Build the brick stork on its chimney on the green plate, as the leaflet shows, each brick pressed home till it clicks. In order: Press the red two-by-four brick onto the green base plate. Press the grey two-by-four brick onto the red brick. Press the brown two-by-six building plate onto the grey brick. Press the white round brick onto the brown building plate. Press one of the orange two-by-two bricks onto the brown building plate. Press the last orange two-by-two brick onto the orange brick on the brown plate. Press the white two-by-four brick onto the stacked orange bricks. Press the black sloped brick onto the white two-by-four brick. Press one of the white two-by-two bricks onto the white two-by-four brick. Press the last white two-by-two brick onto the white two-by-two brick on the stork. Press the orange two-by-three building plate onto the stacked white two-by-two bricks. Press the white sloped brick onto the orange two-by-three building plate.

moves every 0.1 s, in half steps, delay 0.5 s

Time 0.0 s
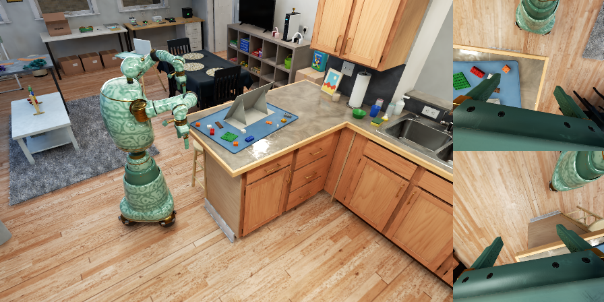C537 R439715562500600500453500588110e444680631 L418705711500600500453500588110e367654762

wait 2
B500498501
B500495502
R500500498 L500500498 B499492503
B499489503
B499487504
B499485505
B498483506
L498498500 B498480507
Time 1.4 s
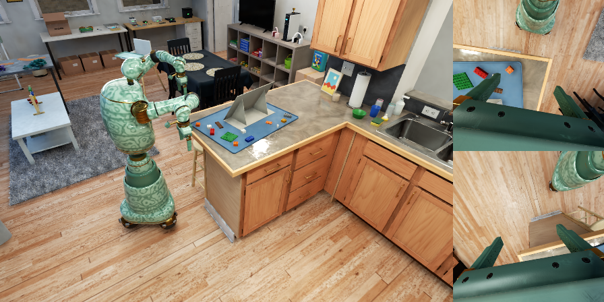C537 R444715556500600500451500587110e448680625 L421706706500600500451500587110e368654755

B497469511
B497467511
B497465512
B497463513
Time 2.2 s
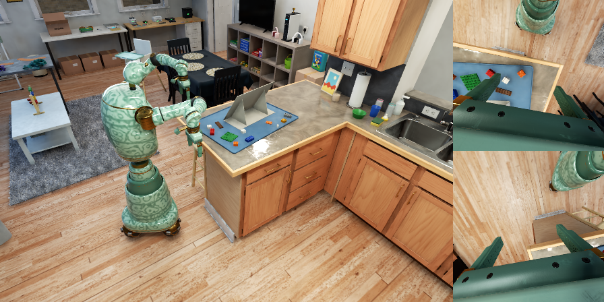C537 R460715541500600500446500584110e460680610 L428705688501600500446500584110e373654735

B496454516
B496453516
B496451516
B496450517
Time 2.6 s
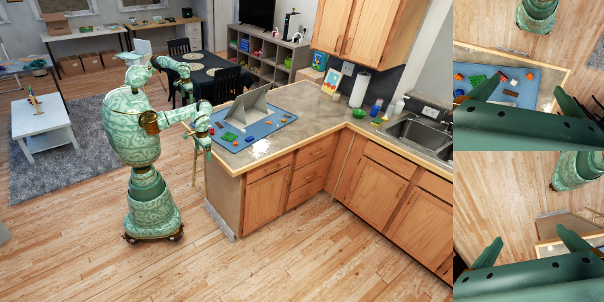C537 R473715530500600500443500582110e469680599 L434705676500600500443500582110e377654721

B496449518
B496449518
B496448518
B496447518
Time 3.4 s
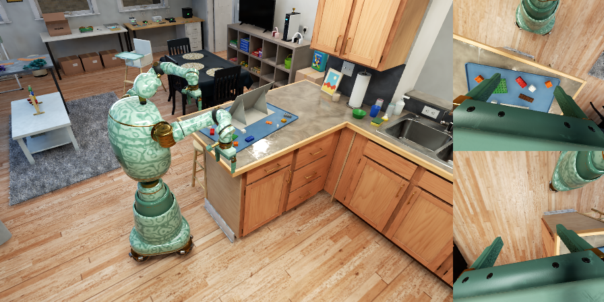C537 R503715507500600500434500576110e493680576 L450705649500600500435500576110e389654687

B496444519
B496444519
B496444519
B496444519
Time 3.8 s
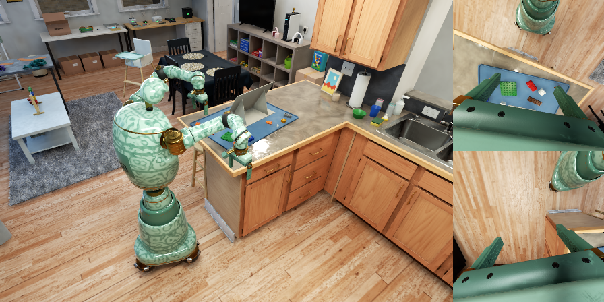C537 R522715496500600500430500572110e508680563 L460705634500600500430500572110e397654669

B496445519
B496445519
B496446519
B496446518
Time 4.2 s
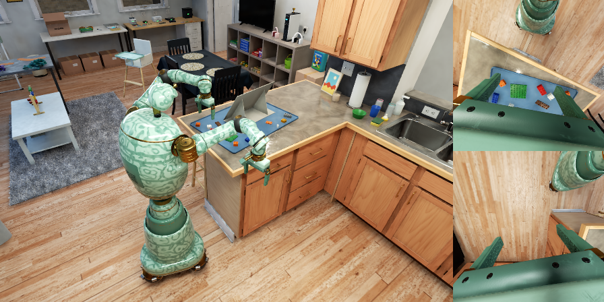C537 R541715485500600500426500568110e523680552 L472705620500600500426500568110e406654650

B496447518
B496447518
B496448518
B496450517
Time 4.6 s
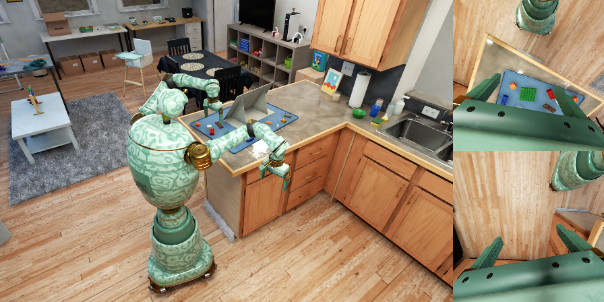C537 R560715476500600500423500563110e539680542 L484705606500600500423500563110e417654633

B496451517
R497498501 B496452516
B497453516
B497455515
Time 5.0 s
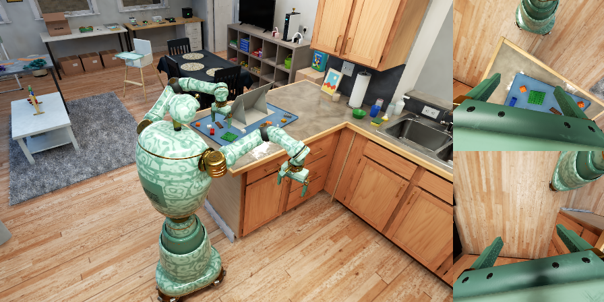C537 R582715467500600500419500559110e554680532 L497705592500600500419500559110e428654617

B497456515
B496458515
B496460514
B497461513
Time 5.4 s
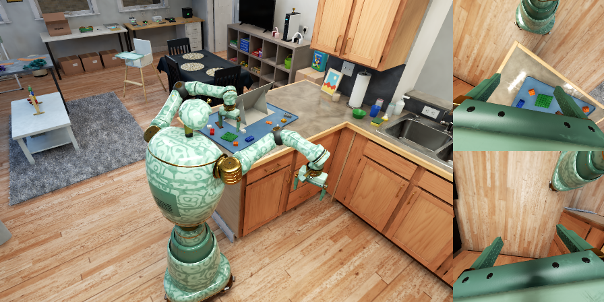C537 R597715462500600500416500555110e569680525 L507705583500600500417500555110e438654603

B497463512
B497465512
B498467511
B498469511
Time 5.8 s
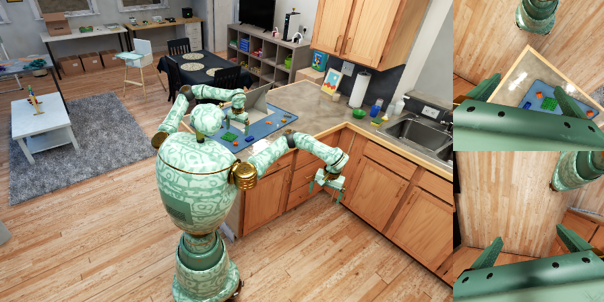C537 R613715457500600500414500551110e582680519 L518705574500600500414500551110e448654591

B497472510
B497474509
B498476508
B499478507
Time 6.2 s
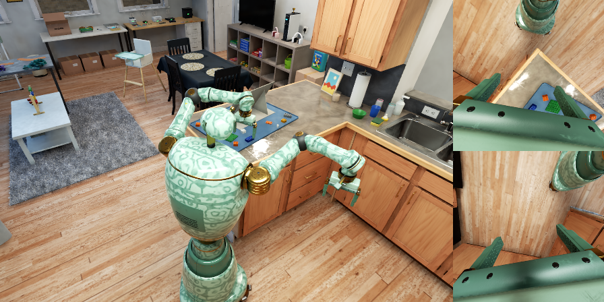C537 R627715453500600500412500548110e593680514 L527705567500600500412500548110e457654582

B499481506
B498483506
B498486505
B499488504
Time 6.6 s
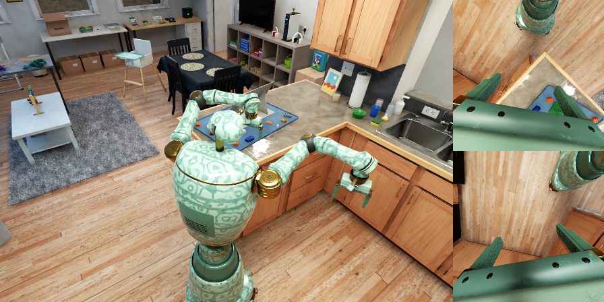C537 R637715451500600500411500546110e602680511 L534705562500600500411500546110e463654575

B500491503
B500493503
B499496502
hold
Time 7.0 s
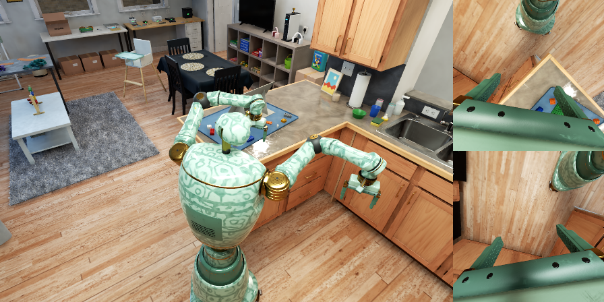C537 R644715449500600500410500544110e607680509 L540705559500600500410500544110e468654570

hold
hold
hold
hold
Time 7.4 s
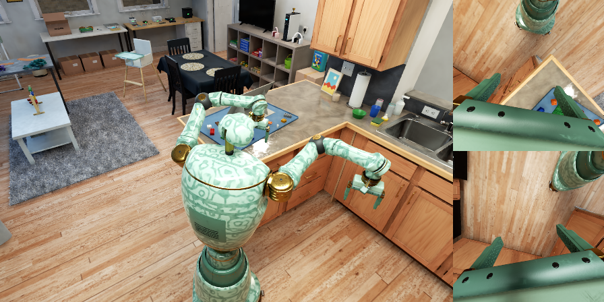C537 R647715449500600500410500543110e610680508 L541706558500600500410500543110e470654568

hold
hold
hold
E501499
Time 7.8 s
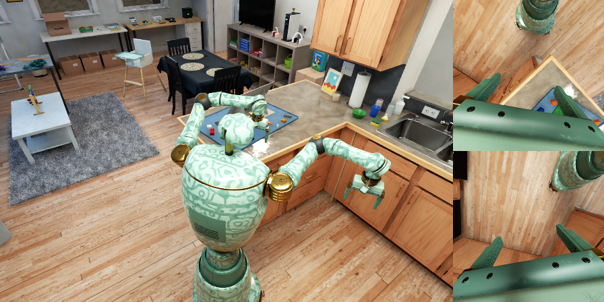C537 R646715449500600500410500543110e610680508 L541706558500600500410500543110e470654568

E516491
E544474
E578453
E607436
E622426
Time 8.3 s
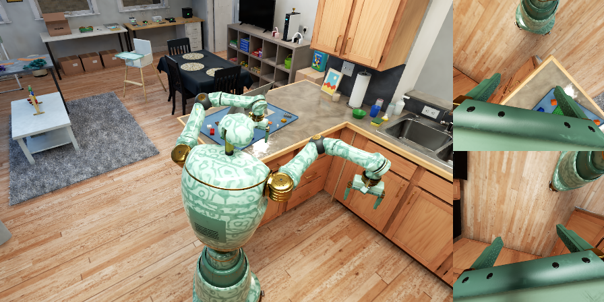C537 R646715449500600500410500543110e610680508 L541705558500600500410500543110e470654568

E621427
E602439
E569459
hold
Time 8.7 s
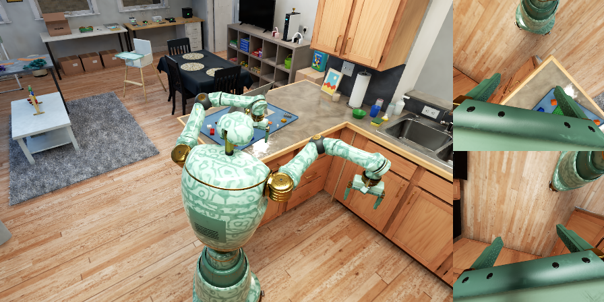C537 R646715449500600500410500543110e610680508 L541705558500600500410500543110e470654568

hold
hold
hold
hold
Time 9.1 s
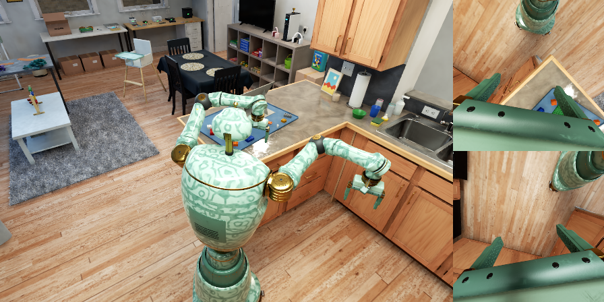C537 R646715449500600500410500543110e610680508 L541705558500600500410500543110e470654568

hold
hold
hold
B502499500
B503498500
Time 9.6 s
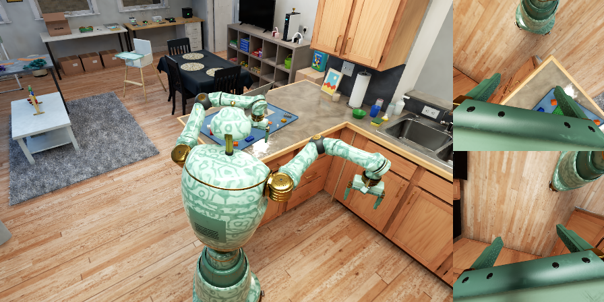C537 R646715449500600500410500543110e610680508 L541705558500600500410500543110e470654568

B505497501
B506496501
B508495501
B509494501
B511493502
B512492502
B514492502
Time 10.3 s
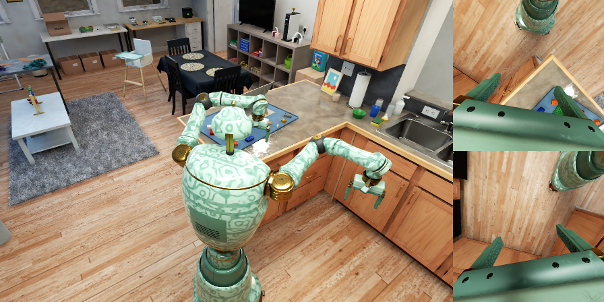C537 R648715450500600500410500543110e612680509 L542705559500600500410500543110e471654570

B515491502
B516490502
B517489502
B519488502
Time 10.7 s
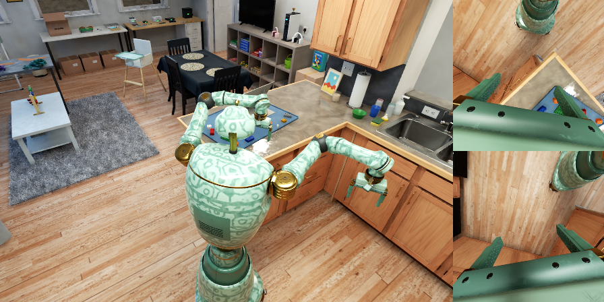C537 R653715454500600500410500543110e616680513 L547705562500600500410500543110e476654572

B520487502
B521487503
B522487503
B524486503
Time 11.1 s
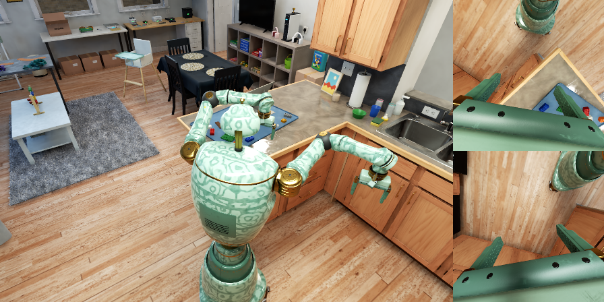C537 R659715459500600500409500542110e622680518 L552705566500600500409500542110e482654576

B524485503
B525484504
B526484504
B527484503
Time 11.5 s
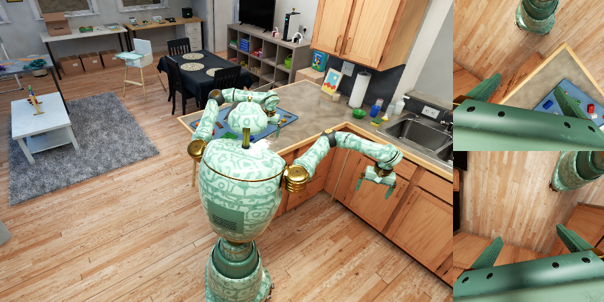C537 R668715465500600500409500542110e631680524 L560705572500600500409500542110e490654582

B527483503
B527483504
B528482504
B529482504
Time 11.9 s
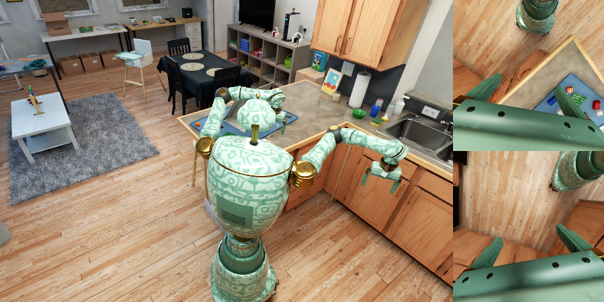C537 R678715474500600500409500541110e641680533 L570705579500600500409500541110e499654589

B529482504
B529482504
B529482503
B530482504
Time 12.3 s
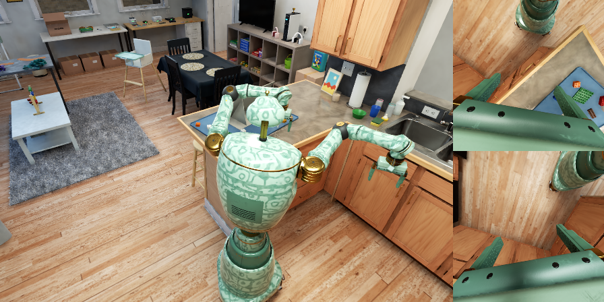C537 R690715483500600500408500540110e652680541 L580705587500600500408500540110e510654596

B530482504
B530481504
B529481504
B529482504
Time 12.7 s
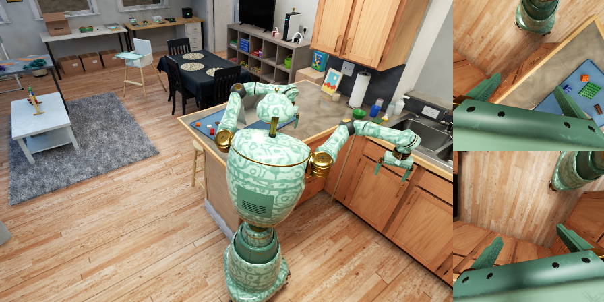C537 R702715493500600500408500539110e664680551 L591705596500600500408500539110e521654604

B529482503
B529482503
B528483504
B527483504
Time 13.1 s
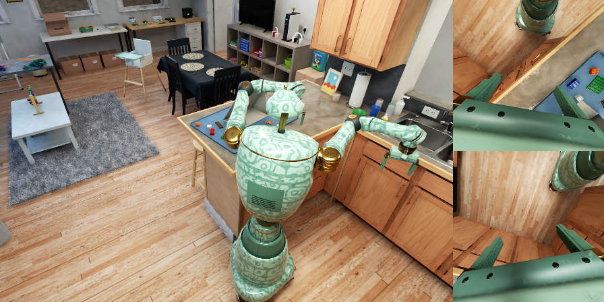C537 R716715505500600500407500537110e676680561 L604706607500600500407500537110e532654612

B527483504
B526484503
B525485503
B525485503
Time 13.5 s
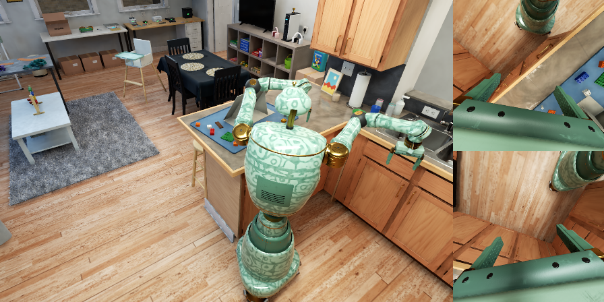C537 R727715514500600500407500537110e687680571 L614705615500600500407500537110e543654621

B524485503
B523486503
B522486503
B521487503
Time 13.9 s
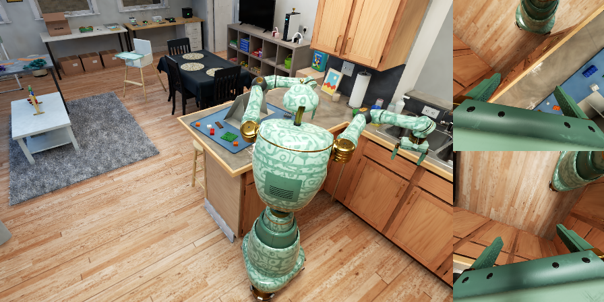C537 R737715524500600500407500536110e697680580 L623706623500600500407500536110e552654628

B519488503
B518489502
B517489502
B516490502
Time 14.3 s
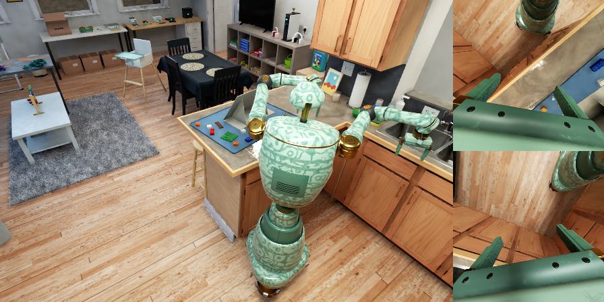C537 R748715533500600500406500535110e706680588 L633705631500600500406500535110e561654635

B514491502
B513492502
B512493502
B510494501
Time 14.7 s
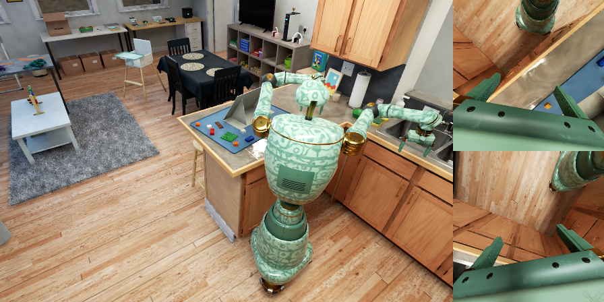C537 R755715539500600500406500534110e713680595 L639705637500600500406500534110e568654641

B509494501
B507495501
B506496501
B504498501
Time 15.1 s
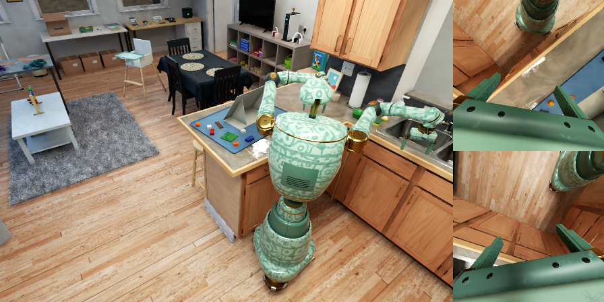C537 R760715545500600500406500533110e718680600 L644705641500600500406500533110e572654644

B503499500
hold
hold
hold
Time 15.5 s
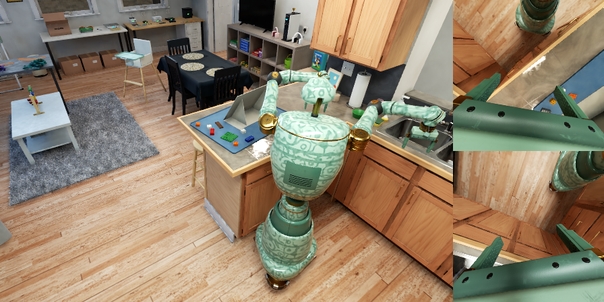C537 R764715548500600500406500533110e721680602 L647706644500600500406500533110e575654647

E507502
E529510
E560520
E586529
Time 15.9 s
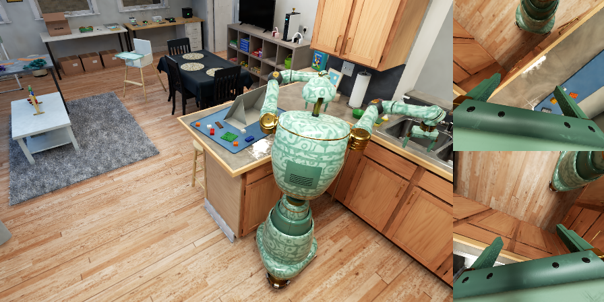C537 R764715549500600500406500533110e722680603 L648705645500600500406500533110e576654647

E595532
E582527
E552517
hold
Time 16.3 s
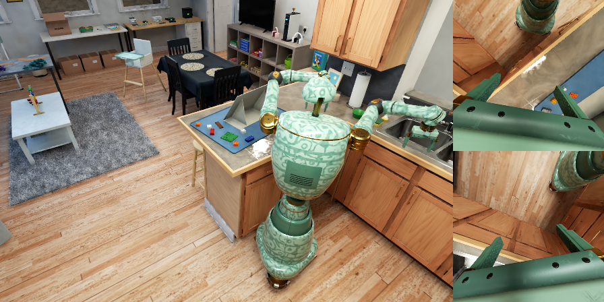C537 R764715549500600500406500533110e722680603 L648705645500600500406500533110e576654647

hold
hold
hold
hold
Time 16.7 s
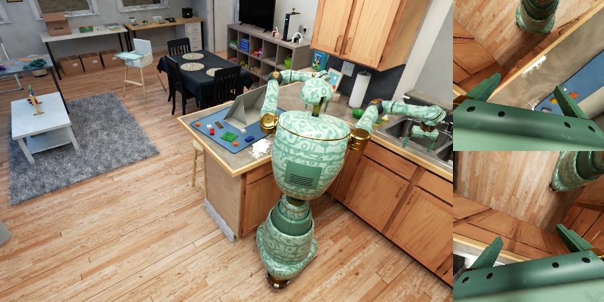C537 R764715549500600500406500533110e722680603 L648705645500600500406500533110e576654647

hold
hold
B503498503
B507495507
B512493512
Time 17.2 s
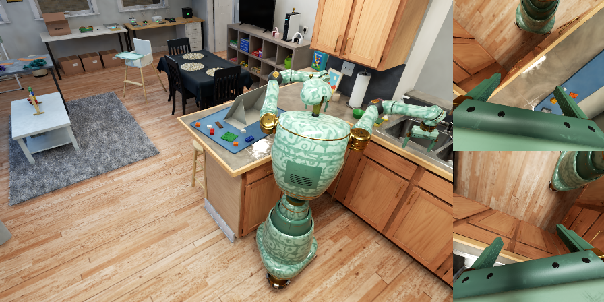C537 R764715549500600500406500533110e722680603 L648705645500600500406500533110e576654647

B516490516
B519488520
B522486523
B524484525
B525483527
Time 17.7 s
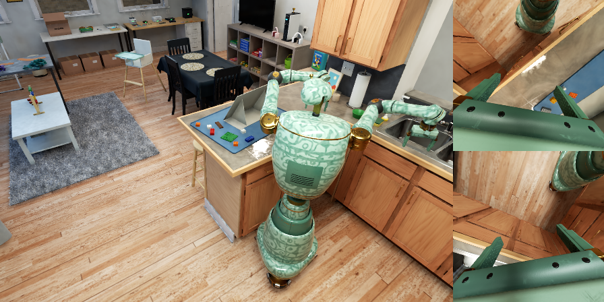C537 R768715555500600500405500531110e723680607 L649705648500600500405500531110e576654649

B526484527
B526484527
B524485525
B521486523
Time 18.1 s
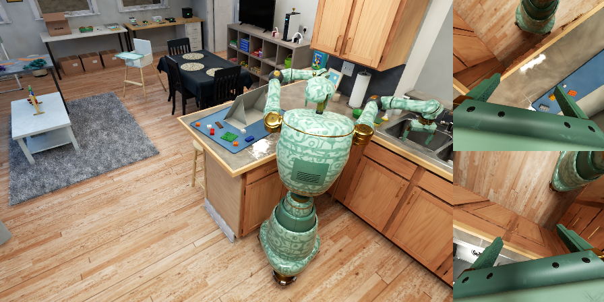C537 R775715570500600500403500525110e727680621 L650705656500600500403500525110e578654653

B519488520
B515490516
B511493511
B507495507
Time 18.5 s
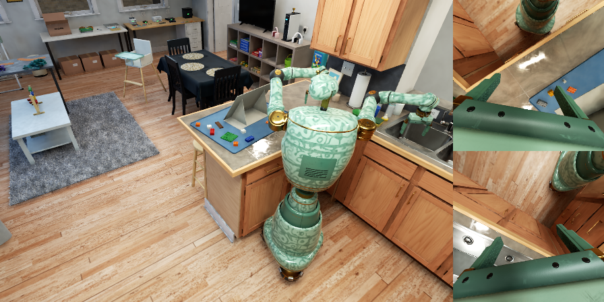C537 R783715594500600500401500516110e731680638 L652706668500600500401500516110e580654658

hold
hold
hold
hold
